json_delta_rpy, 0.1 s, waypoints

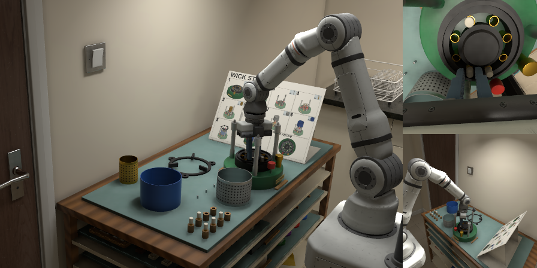R 490 -102 111, -9 7 -99, -63 -77 0, 17. Base. Camera -226 1359 815, 50 -79 -36, -83 -55 5

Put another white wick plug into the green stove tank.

{"arm": {"position": {"x": 0.0, "y": 0.0, "z": 6.0}}}
